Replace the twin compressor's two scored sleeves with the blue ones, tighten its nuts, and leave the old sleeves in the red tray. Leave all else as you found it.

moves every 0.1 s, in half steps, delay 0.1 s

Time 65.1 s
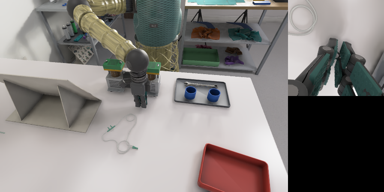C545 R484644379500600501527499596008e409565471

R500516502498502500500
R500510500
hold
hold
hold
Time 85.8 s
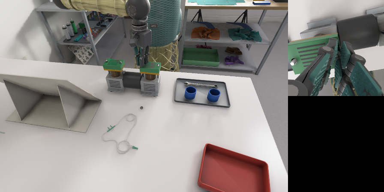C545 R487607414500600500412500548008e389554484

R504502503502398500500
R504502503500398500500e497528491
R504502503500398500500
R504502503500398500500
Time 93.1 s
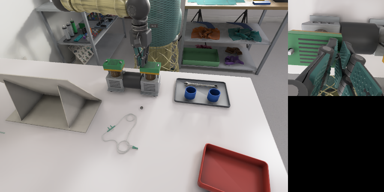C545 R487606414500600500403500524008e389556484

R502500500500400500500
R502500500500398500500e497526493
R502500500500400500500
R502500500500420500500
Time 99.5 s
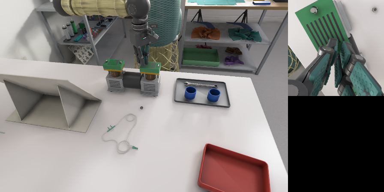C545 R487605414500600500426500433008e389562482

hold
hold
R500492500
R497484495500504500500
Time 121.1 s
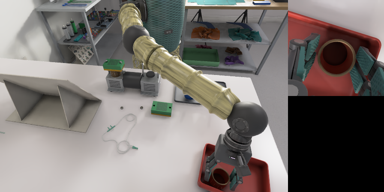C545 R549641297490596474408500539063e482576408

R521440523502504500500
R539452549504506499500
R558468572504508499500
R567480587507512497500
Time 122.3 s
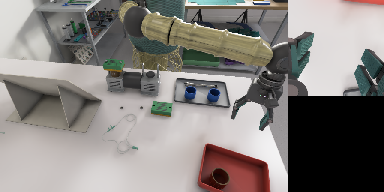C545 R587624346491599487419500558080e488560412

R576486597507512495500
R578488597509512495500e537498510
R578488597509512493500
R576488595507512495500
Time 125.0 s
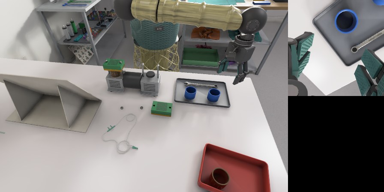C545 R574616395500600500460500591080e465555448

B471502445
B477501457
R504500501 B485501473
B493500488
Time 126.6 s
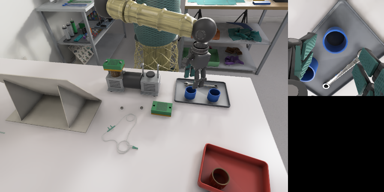C545 R546627397500600500473500596072e446560464

R493550495500502500500
R495542495
R498532498
R500526500
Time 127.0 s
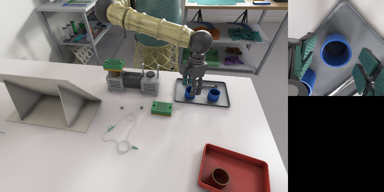C545 R545636396500600500474500596072e445565463

R500524502
R500518502
R500510500
R500504500
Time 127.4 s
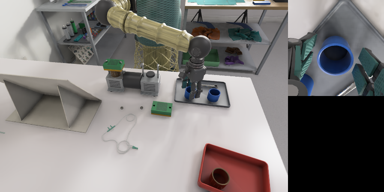C545 R545641397500600500474500596072e445567463

hold
hold
hold
R500498500500500500460
R500500500500500500460
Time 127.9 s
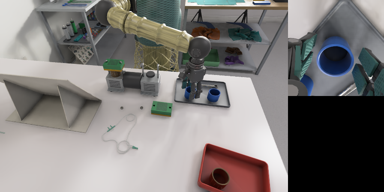C545 R545641397500600500474500596069e445567463

R500500500500500500460
R500500500500500500460
R502500500500500500490
R502500500500500500490
R498486502500500500490
R491460503500502500500
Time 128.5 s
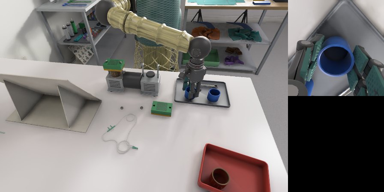C545 R545641397500600501474500596050e445567463

R479428507500508500500
R459406514500516500500
R447394518500522500500
R442392519500522500500
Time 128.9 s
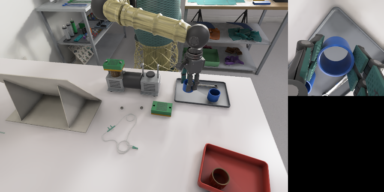C545 R538624399500600500482500598050e437556467

R440396521502522500500
R438400521502522500500
R425418525502522500500
R408450530502524500500
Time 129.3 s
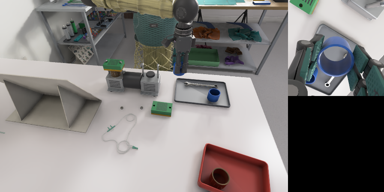C545 R525602403501600499499501600050e423544474

R396480532502522500500
R392494534502520500500
R408498530502518500500
R436500522502512500500
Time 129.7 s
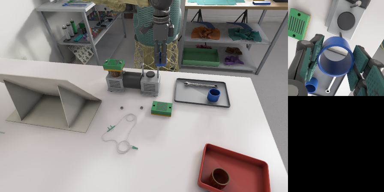C545 R502597410501600499515501599050e403540483

R466502513502506502500
R487502504502504502500
hold
hold
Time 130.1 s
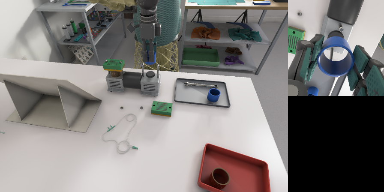C545 R496598413500600500520500598050e399540485

R500518500
R500540500
R500562500
R500570500
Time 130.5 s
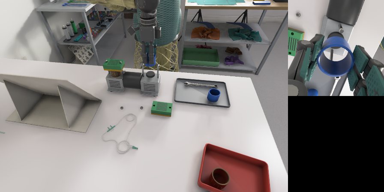C545 R496603412500600500520500598050e399543484

R500556500
R502536500
R502528500e495520495
R500526500
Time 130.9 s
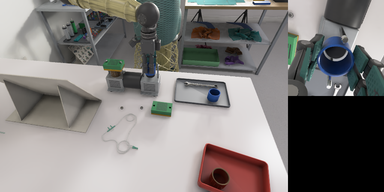C545 R496615412500600500520500598050e398548482

R500520500
R500510502
R500508502
R500512500
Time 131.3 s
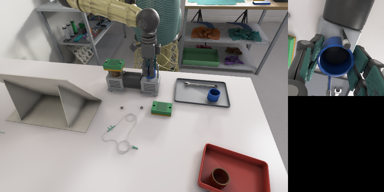C545 R496619413500600500520500598050e397550481

R500514500
R502510500
hold
R500504500
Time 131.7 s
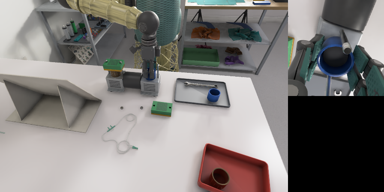C545 R496621413500600500520500598050e397551481

hold
hold
R500504500500500500524
hold
hold
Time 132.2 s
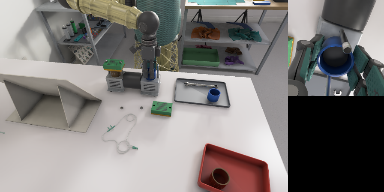C545 R496621413500600500520500598064e397551481

hold
hold
hold
R500484500
R500458500
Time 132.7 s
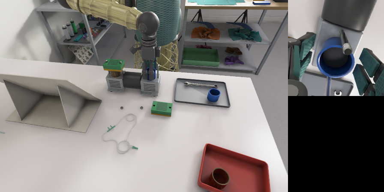C545 R496621413500600500520500598074e397551481

R502434500
R502422500
R506426485500500500506
R514444460
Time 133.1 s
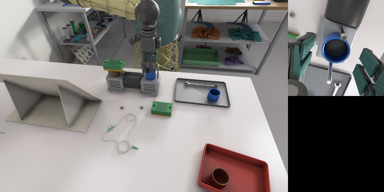C545 R496606412500600500520500598074e399544483

R523470429
R534490402
R534510396
R531530408498502502500
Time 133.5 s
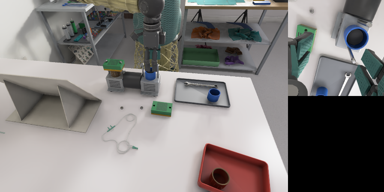C545 R502601395501600501520499598080e415546475

R524556425
R517588446
R512606459498502500500
R511608465
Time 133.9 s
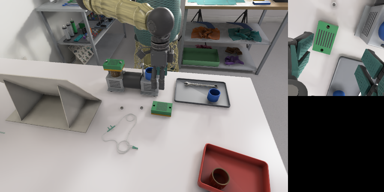C545 R506615380500600501521499598080e426556469

R509590471
R507562481
R504532490
R500514498
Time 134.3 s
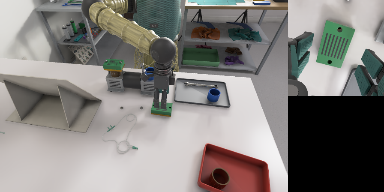C545 R508632375500600501521499598080e430564466

hold
hold
hold
R500522500500500500496
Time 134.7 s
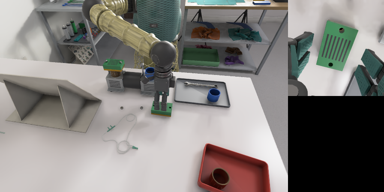C545 R508633375500600500521499598080e430564466

R500544500
R500550500
R500538500
R502526502
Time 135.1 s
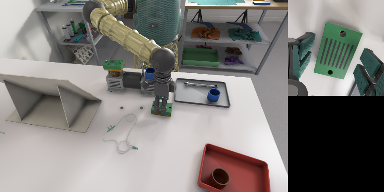C545 R508641374500600501521499598076e430569465

R502522502
R500518500
R500512500
R500506500
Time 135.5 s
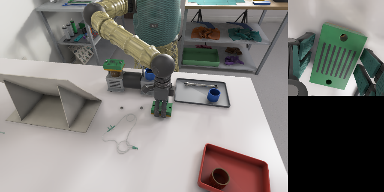C545 R508646375500600501521499598076e429571464

hold
hold
R500500500498500500460
R500500500498500500460
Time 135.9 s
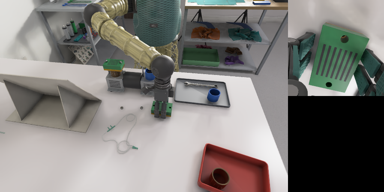C545 R508646374501600500521500598073e429571465

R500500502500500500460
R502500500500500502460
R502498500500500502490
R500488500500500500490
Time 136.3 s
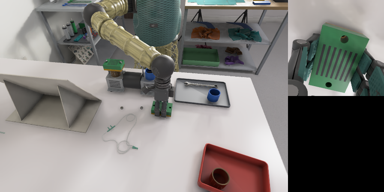C545 R508646375500600500521500598057e429571464

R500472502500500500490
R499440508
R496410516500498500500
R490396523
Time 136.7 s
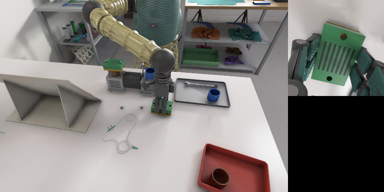C545 R508634376500600499521501598058e428564466

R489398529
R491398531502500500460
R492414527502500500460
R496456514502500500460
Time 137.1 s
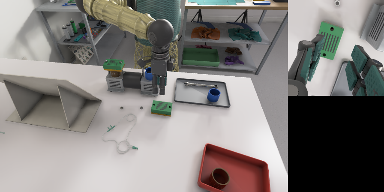C545 R505613382500600499520501598034e423553471

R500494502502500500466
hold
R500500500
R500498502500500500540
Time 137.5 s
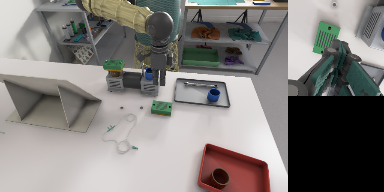C545 R505612383500600500520500598000e423552471

R502500500500500500540
R500500500500500500540
R500500500500500500540
R500500500500500500531
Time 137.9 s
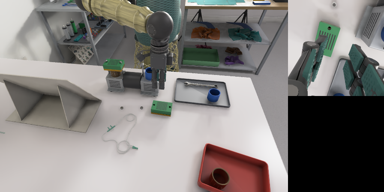C545 R505612383500600500520500598054e423552471

hold
hold
hold
R500462502
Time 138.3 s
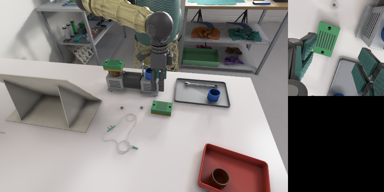C545 R505612383500600500520500598070e423552471

R502432500500506500540
R507448491500532500540
R511494479500560500530
R508532477500582500500
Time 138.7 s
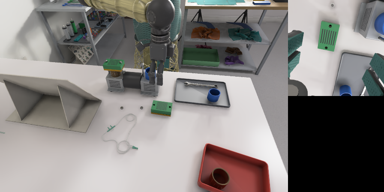C545 R506603380500600500543500590111e427548471

R505550483500592500500
R506556487498594500500
R506560485498596500500
R506560489500596500500
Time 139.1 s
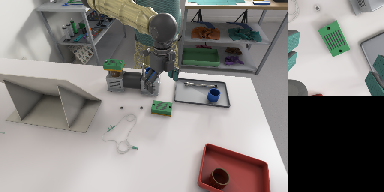C545 R507616377500600500592500540111e431550470

R505560493500590500500
R503562496498576500500
R500560498498558500500
R498546500500532498500
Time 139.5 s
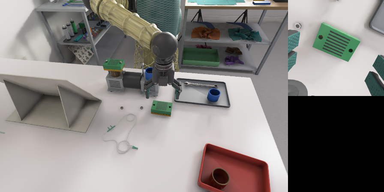C545 R508629376499600500598501483111e433553468

R500530502
R500514502
hold
R500500500
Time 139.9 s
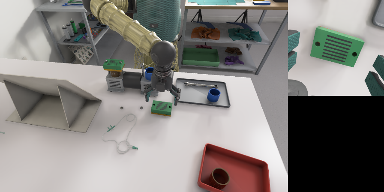C545 R508633376500600500598500478111e432555468

hold
R500504500
R502524500
R504546501500502502500
R502550500
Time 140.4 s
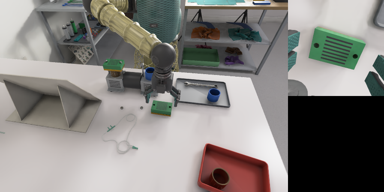C545 R508639376500600500597500478111e433558467

R502538500
R500530500
R500528500
R500522500
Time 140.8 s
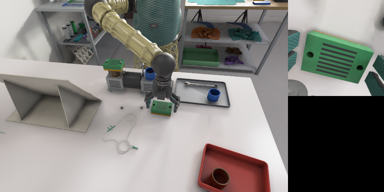C545 R508646376500600500597501477111e433562466

R500514500
R500506500
hold
hold
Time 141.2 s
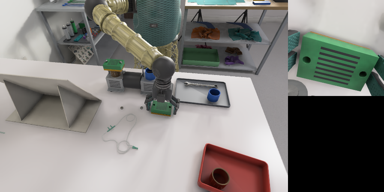C545 R508648376500600500597501478111e433563465

R500500502500500500468
hold
hold
hold
R502500498
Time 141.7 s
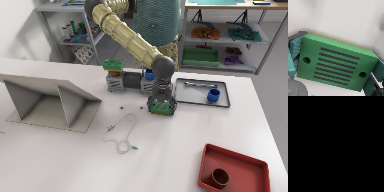C545 R508649376499600500597501478092e433563466

hold
R500498500498500500518
hold
hold
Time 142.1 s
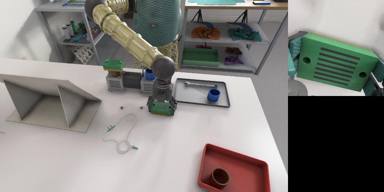C545 R508648376499600500597501478096e433562466

R502500500
R502498500
R500482500
R500466500
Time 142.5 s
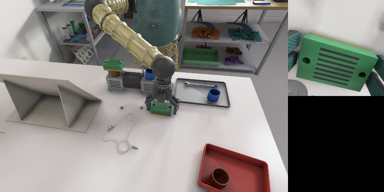C545 R508648376499600500597500478110e433562466

R500460502
R500456502
R500440500
R500424500
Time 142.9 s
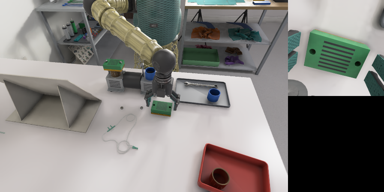C545 R508639376500600499597500478110e433556467

R500416500502498500500
R502424500502492500470
R502452500500464500500
R500484500500436500500
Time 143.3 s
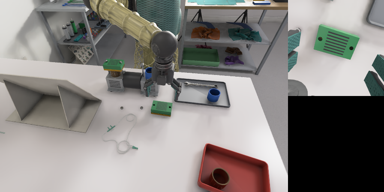C545 R509622376500600500599500484106e433550469

R498506500500418500500
R500514500500410500500
R502514500500408502500
R502512500500408502500
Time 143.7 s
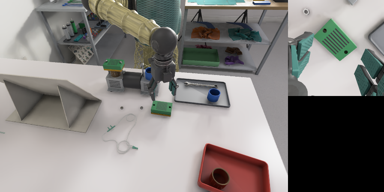C545 R508623376500600500589500545080e431555468

R502514500502408500500
R500516500502410500500
R500524500500426500500
R500532502500446500500
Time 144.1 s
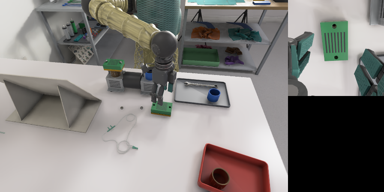C545 R508626376500600500540500592080e430561467

R500532500500470500500
R500526500
R500514500
R500504500
